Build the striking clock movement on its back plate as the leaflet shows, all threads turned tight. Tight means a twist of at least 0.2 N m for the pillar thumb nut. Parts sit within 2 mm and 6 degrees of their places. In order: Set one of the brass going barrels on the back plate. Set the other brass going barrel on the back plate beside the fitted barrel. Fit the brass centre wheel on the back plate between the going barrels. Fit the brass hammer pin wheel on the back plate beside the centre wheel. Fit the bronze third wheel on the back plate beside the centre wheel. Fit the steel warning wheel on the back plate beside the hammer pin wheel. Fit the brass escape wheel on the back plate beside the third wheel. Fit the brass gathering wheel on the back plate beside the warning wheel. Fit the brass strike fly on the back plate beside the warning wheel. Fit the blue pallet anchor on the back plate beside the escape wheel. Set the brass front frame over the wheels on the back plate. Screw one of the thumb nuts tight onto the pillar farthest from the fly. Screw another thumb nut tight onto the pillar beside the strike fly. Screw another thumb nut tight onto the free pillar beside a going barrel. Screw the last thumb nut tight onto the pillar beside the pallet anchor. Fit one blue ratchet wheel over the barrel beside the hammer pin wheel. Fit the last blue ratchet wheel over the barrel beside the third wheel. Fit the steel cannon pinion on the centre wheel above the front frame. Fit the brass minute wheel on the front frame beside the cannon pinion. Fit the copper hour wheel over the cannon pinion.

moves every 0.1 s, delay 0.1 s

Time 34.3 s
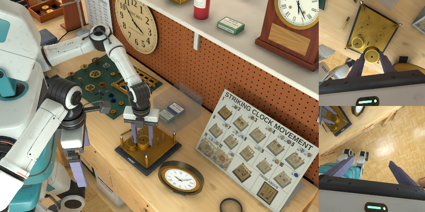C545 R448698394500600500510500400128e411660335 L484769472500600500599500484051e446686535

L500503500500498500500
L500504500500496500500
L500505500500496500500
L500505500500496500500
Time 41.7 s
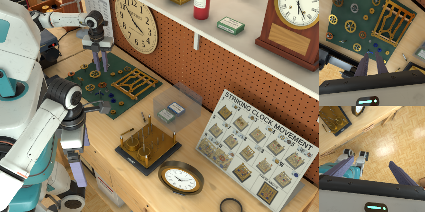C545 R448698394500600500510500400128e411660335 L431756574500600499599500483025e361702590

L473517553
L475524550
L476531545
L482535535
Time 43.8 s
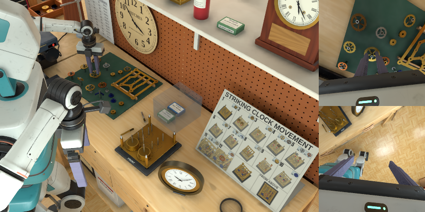C545 R448698394500600500510500400128e411660335 L415786606500600500599500483025e344701586

hold
hold
hold
hold
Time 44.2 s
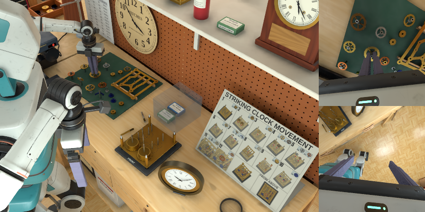C545 R448698394500600500510500400128e411660335 L415786605500600500599500483008e344701586

hold
L500489500
L500476500
L501463499
L503456495e500504500
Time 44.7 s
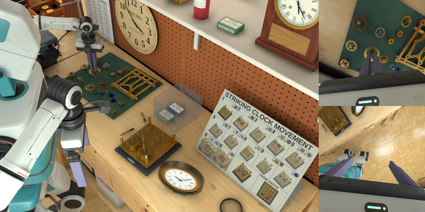C545 R448698394500600500510500400128e411660335 L415780605500600500599500483008e343701585

L510455481
L518458467
L525468456
L529478449
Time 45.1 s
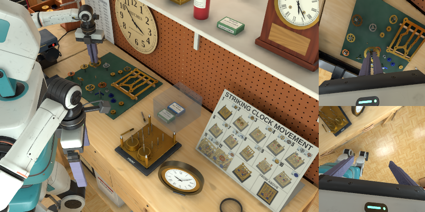C545 R448698394500600500510500400128e411660335 L420761596500600501599500484008e345702586

L529486446
L529490445
L530494445
L530496445
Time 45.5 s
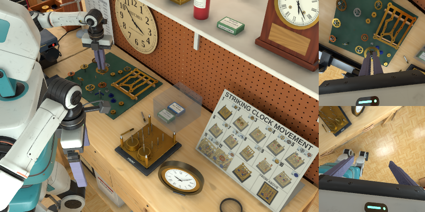C545 R448698394500600500510500400128e411660335 L433755572500600501599500484008e359702590

L531498445
Re500500500 L531499445e557499496
L530500445
L530500445
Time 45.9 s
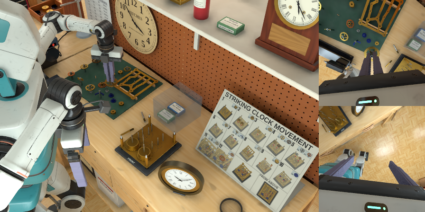C545 R448698394500600500510500400128e411660335 L446754548499600501599501483008e383702590

L530500445
L530500445
L530500445499501499500e554498470
L530500445e550495466
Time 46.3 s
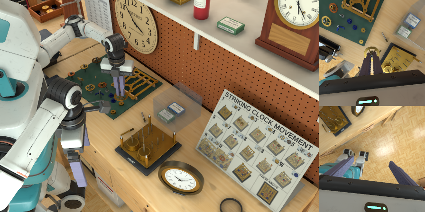C545 R448698394500600500510500400128e411660335 L460754524499600500599501483008e410702582

L530500445
L531500445
L530500447
L529500449
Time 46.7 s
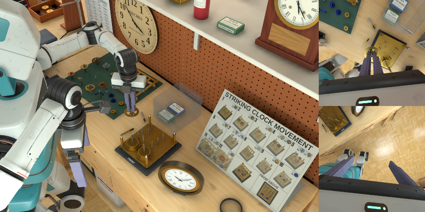C545 R448698394500600500510500400128e411659335 L473754500499600500598501483008e431701565

L525500456
L520502465
L513506480
L506510492
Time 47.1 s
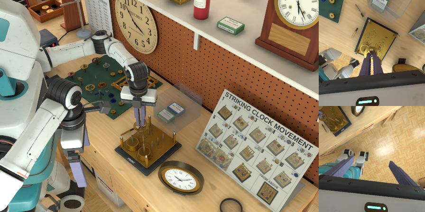C545 R448698394500600500510500400128e411659335 L482755482499600500598501483008e443700547

L502508499
hold
hold
hold
hold
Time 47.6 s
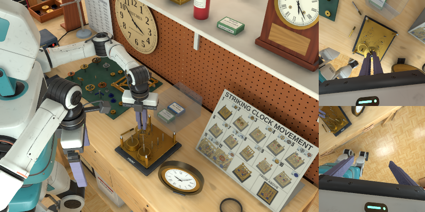C545 R448698394500600500510500400128e411659335 L483758482500600500598500483008e444701545

L500501500
L500503500
L500505500
L500505500
L500505500
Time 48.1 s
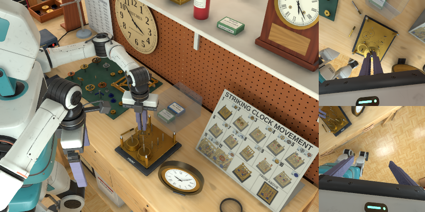C545 R448698394500600500510500400128e411659335 L483759481500600500598500483008e444702545

L500505501
L499504500
L500502500
hold
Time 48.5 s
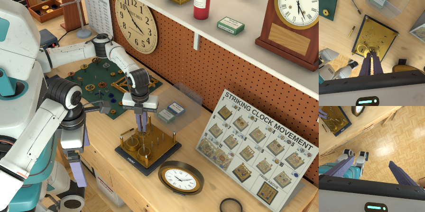C545 R448698394500600500510500400128e411659335 L483761482500600500598500483008e444703545

L500500500
hold
L500507500
L500519500
L500529500
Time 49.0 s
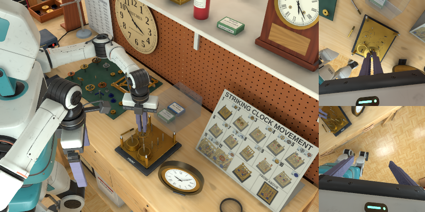C545 R448698394500600500510500400128e411659335 L483762482500600500598500483008e444704545

L500534500
L500532500500500500500
L500526500
L500517500
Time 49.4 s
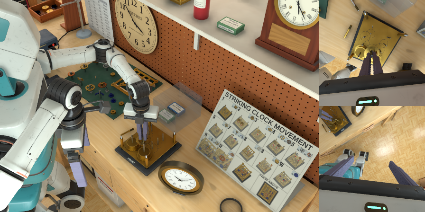C545 R448698394500600500510500400128e411659335 L483776482500600500598500483008e443710545

hold
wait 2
L500500500500500500510
L500500500500500500507
hold
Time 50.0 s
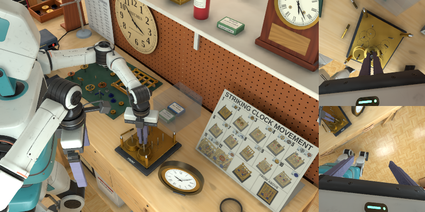C545 R448698394500600500510500400128e411659335 L483780482500600500598500483008e443712545

hold
hold
hold
hold
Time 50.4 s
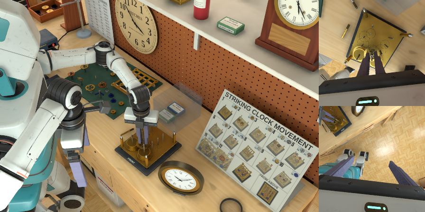C545 R448698394500600500510500400128e411659335 L483780482500600500598500483015e443712545

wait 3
L500488500
L500474500500500500510
L500461500
L497455504
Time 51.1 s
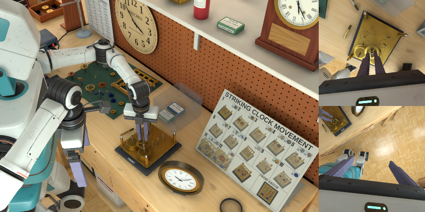C545 R448698394500600500510500400128e411659335 L483773482500600500598500483015e443710546

L485462521
L472475539
L464488550
L461496553
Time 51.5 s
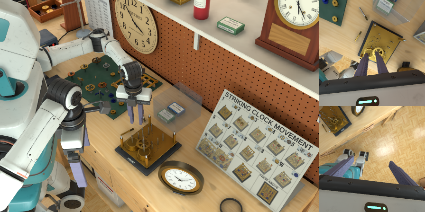C545 R448698394500600500510500400128e411659335 L475759493501600500598499483025e439703555

L460501554
L460501554e450499545
L460501554
L460501553
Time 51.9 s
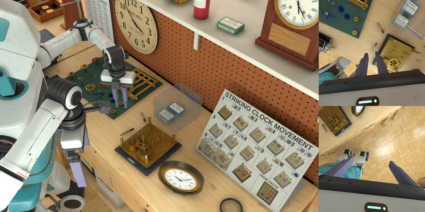C545 R448698394500600500510500400128e411659335 L458758516501600499598499483025e419703576

L459502553
L460502554
L460504554
L460506553
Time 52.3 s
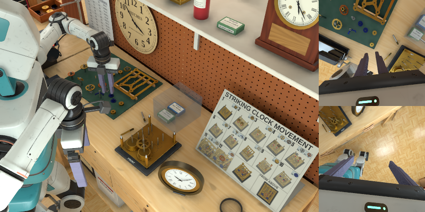C545 R448698394500600500510500400128e411659335 L441758539501600499598499483025e390703589

L460509553e426499501
L461512552e430500493
L463517551e435500487
L465523548
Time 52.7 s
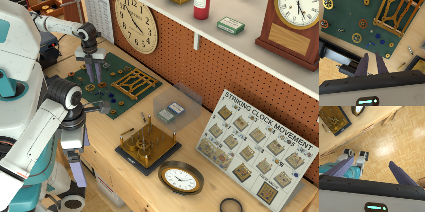C545 R448698394500600500510500400128e411660335 L424763562501600499598499482025e357702590

L471530538
L480533527
L489531516
L495524507
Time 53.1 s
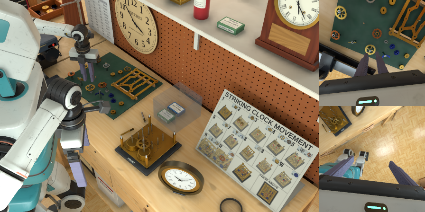C545 R448698394500600500510500400128e411660335 L413776576500600499598500483025e339700583

L498513502
L500504500
hold
hold
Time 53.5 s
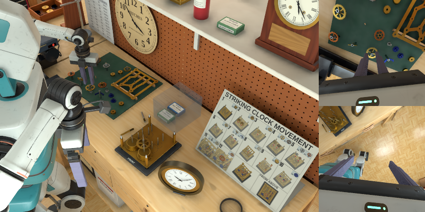C545 R448698394500600500510500400128e411660335 L412781577500600500598500483025e339699583

L500505499
L500510499
L501511500
L501508500
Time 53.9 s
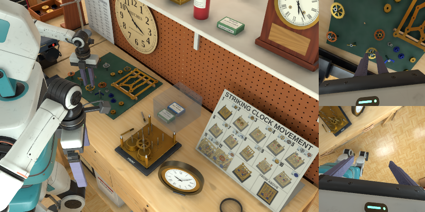C545 R448698394500600500510500400128e411660335 L412784577500600500598500483025e339699583

L500505500
hold
hold
L500500500500500500475
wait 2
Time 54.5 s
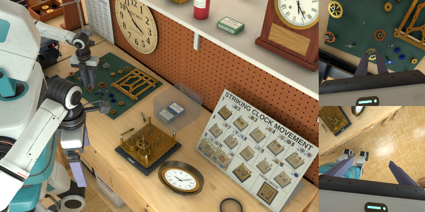C545 R448698394500600500510500400128e411660335 L412786577500600500598500483025e340699584

hold
hold
hold
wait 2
L500488500e495504498
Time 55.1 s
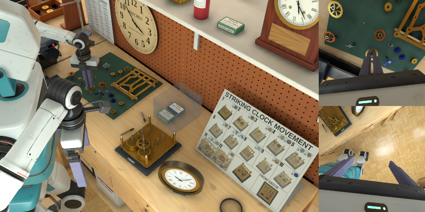C545 R448698394500600500510500400128e411660335 L412786577500600500598500483008e340699584

Re498499500 L500475500
L501462498e496504498
L504456494
L516462479
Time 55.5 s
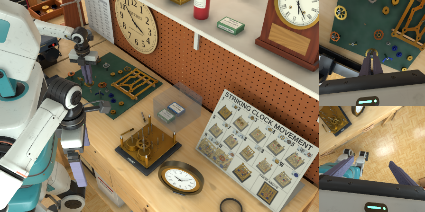C545 R448698394500600500510500400128e411659335 L413776577500600500598500483008e338700583

L529472462
L537483453
L539492450
L539498448
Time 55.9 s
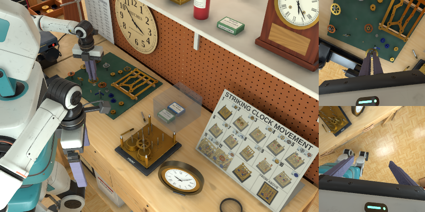C545 R448698394500600500510500400128e411659335 L423763563500600501598500483008e353701589

L538500448499501500500
L539500449
L539500449
L539500449e570502480
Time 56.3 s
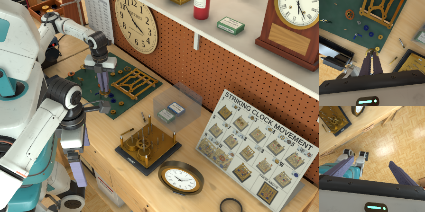C545 R448698394500600500510500400128e411659335 L440762541499600500598501482008e385704590

L539500448
L540499448500501498500
L540500449
L539500450
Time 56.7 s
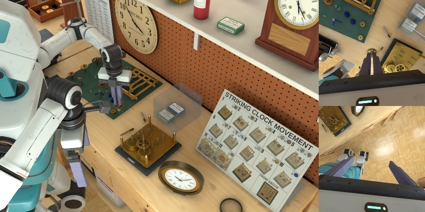C545 R448698394500600500510500400128e411660335 L457762518499600501598501481008e415705579

L537500452
L532501458
L526503467
L516507481499500499500
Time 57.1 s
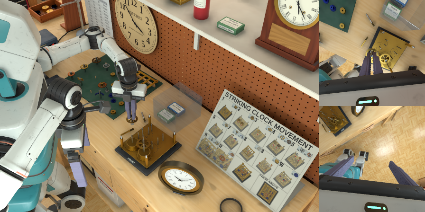C545 R448698394500600500510500400128e411660335 L473762498499600501598501481008e434705561

L507511492
L503508499
hold
hold
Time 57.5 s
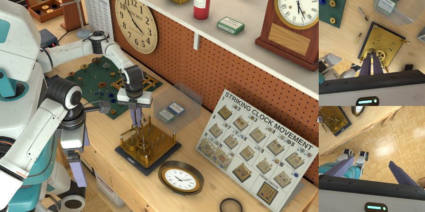C545 R448698394500600500510500400128e411660335 L477766492500600500598500481008e438706556

hold
L499501500
hold
L500503500
L500505500
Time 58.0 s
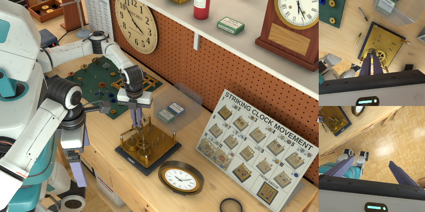C545 R448698394500600500510500400128e411660335 L477766492500600500598500481008e438707556

L500506500
L500505500
L500505500
L500506500
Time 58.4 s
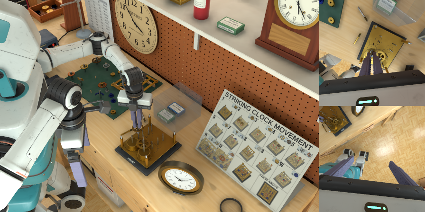C545 R448698394500600500510500400128e411660335 L477768492500600500598500481008e438708556

L500506500
L500505500
L500505500
L500506500
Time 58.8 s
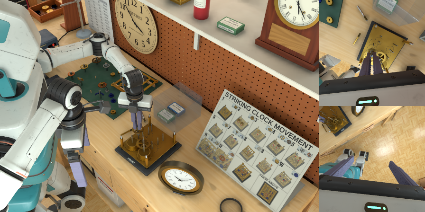C545 R448698394500600500510500400128e411660335 L477770492500600500598500481008e438709556

L499506500
L499505500
L500505500
L500506500
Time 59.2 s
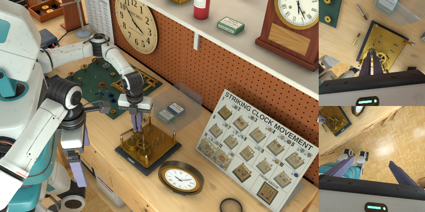C545 R448698394500600500510500400128e411660335 L477773492500600500598500481008e437710556

L500506500
L500505500
L500505500
L499506500
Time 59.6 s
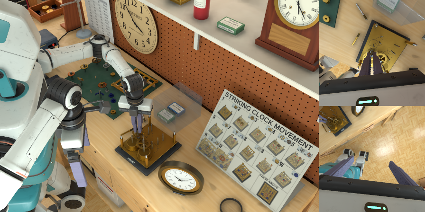C545 R448698394500600500510500400128e411660335 L477775493500600500598500481008e437711556

L499506500
L500506500
L500506500
L500505500
